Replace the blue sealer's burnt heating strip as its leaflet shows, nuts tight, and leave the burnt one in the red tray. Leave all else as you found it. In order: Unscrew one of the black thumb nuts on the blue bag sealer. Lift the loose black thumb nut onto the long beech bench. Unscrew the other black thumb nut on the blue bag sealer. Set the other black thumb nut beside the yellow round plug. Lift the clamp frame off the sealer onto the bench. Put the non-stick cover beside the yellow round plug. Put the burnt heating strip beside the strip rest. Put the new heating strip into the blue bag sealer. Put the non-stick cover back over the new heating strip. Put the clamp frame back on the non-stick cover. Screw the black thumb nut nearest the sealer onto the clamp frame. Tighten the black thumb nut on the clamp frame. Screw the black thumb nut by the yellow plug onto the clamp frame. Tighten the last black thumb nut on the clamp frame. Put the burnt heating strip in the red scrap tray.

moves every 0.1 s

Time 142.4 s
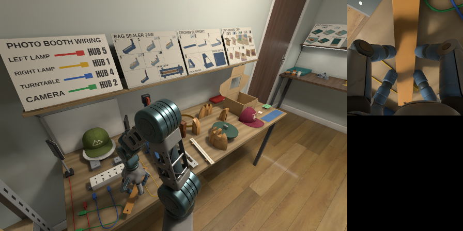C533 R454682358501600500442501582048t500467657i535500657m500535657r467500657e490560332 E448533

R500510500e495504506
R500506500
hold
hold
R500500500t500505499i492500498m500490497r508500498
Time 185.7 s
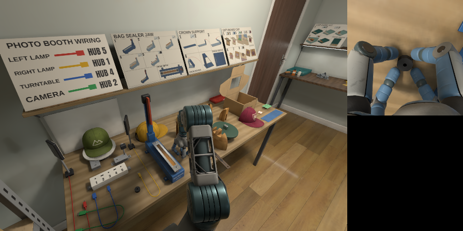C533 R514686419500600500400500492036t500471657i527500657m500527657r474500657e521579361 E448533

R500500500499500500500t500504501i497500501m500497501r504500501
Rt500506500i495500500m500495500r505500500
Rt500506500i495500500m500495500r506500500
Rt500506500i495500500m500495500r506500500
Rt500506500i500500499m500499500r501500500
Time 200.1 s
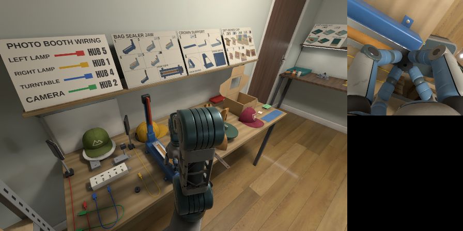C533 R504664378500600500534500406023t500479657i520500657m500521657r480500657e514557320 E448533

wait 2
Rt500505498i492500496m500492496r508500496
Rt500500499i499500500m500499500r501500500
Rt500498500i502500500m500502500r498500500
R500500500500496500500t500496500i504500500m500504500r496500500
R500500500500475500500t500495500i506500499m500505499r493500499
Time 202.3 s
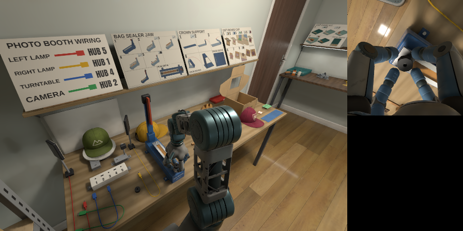C533 R504664378500600499451501587038t500471658i529500657m500528657r471500657e524558322 E448533

R500500500501440501500
R500500500500440501500
R500500500500440500500
R499500500501440500500
R500500500501440500500
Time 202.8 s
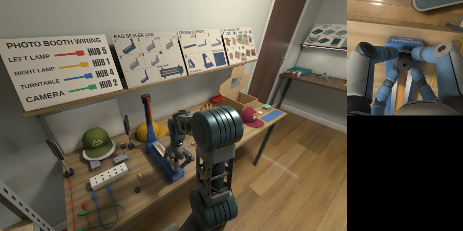C533 R504664378499600500400499496038t500472658i529500657m500528657r471500657e525559322 E448533

R500499500500441500500
R500500501500441500500
R500500500500440500500
R500500499501440500500
R500500500501440500500e505503499
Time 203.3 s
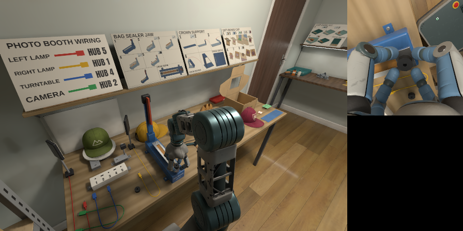C533 R504664378500600500458500409038t500472658i529500657m500528657r471500657e526559322 E448533

R500500500500440500500
R501500499500444500500
R499500500500465501500
R500500500500487500500
hold
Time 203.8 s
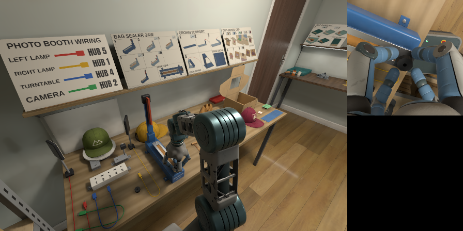C533 R504664378500600499522499402038t500471658i529500657m500528657r471500657e527560323 E448533

hold
Rt500506499i496500500m500495500r504500500
hold
Rt500505500i496500500r504500500
R500500500500504500500t500504500i496500500m500495500r504500500
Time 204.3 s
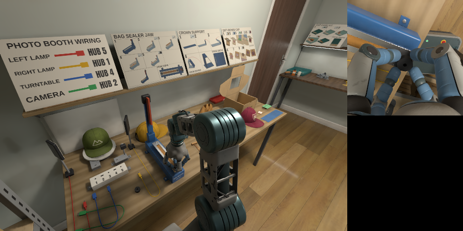C533 R504664378500600499521499402028t500477657i525500657m500524657r475500657e527560322 E448533

R500500500500524500500t500504500i496500500m500495500r504500500
R500500500500546500500t500499500i496500500r504500500
R500500500500558500500t500501500i501500500m500499500r501500500
R500500500500560500500t500506497i492500496m500491495r508500496
R500500500500560500500t500513494i484500492m500483491r516500492
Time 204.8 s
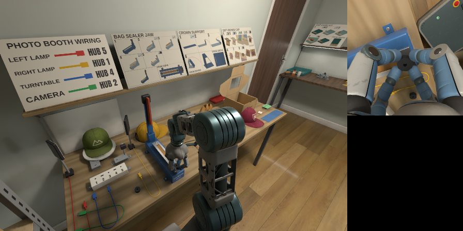C533 R504664378500600500438500422023t500479657i522500657m500521657r478500657e526559322 E448533

R500500500500560500500t500516492i478500489m500477488r522500488
R500499500499560500500
R500499500499560500500i480500490e500501501
R500499500499560500500
R500499500500560500500
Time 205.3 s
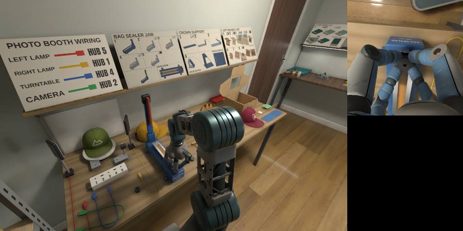C533 R504664378499600500402499520022t500480657i521500656m500520657r479500657e526559322 E448533

R500499500500560499500
R500499500500560499500
R500499500499560500500
R500499500499560500500e500500501
R500499500500560500500
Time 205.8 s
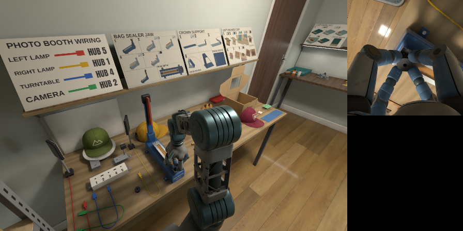C533 R504664378500600499474501596022t500480657i521500656m500520657r479500657e524559322 E448533

R500499500500560500500
R500499500500560500500
R500499500500560500500
R500499500500560500500
R500499500500560500500
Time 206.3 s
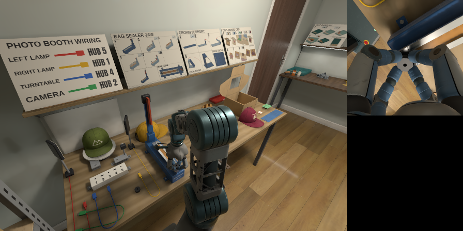C533 R504664378500600500574500567022t500479657i521500657m500520657r479500657e522558322 E448533

R500499500500559500500e497499499
R500499500500559500500
R500499500500560500500
R500499500500560500500
R500499500500560500500
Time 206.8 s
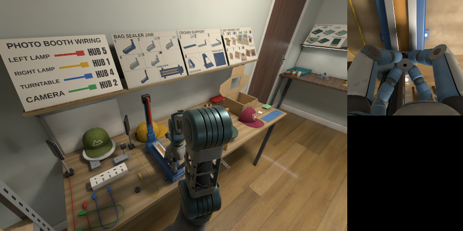C533 R504665378500600500594500465022t500479657i521500656m500520657r479500657e519558321 E448533

R500499500499560500500e494500499
R500499500499560500500
R500499500500556500500
R500499500500535499500
R500499500500513500500
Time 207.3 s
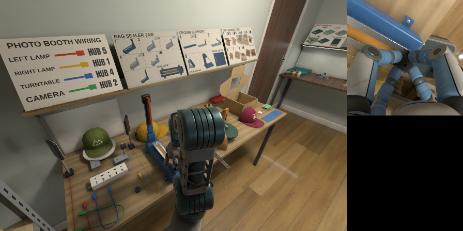C533 R504665378500600499534499406022t500480657i521500656m500520657r479500657e515557321 E448533

R500499500500502500500
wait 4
R500498500
hold
hold
Rt500507497i490500495m500489494r511500495
Rt500499500i499500500m500499500r499500500
Rt500498500i502500500m500502500r498500500
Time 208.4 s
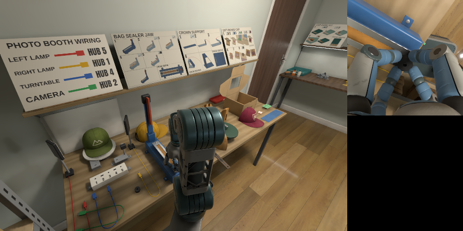C533 R504664378500600499534500406024t500478657i522500657m500522658r477500657e515558320 E448533

R500498500500496500500t500496500i504500500m500504500r496500500
R499499500500476500500t500495500i506500500m500506500r495500500
R500500500500454500500t500495500i506500500m500506499r495500500e510500502
R500500500500442500500i503500500m500504500r497500500
R500500500500440501500
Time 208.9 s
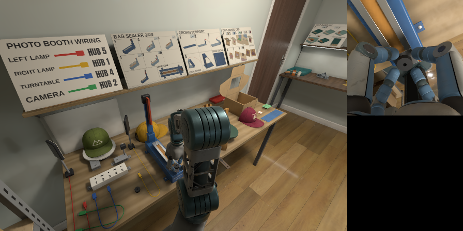C533 R503664378500600499585500448037t500472657i528500657m500528657r472500657e517558321 E448533

R499500499500440501500
R500500500500440500500
R501500500501441500500
R500500500500441500500
R500500500500440500500e509501502
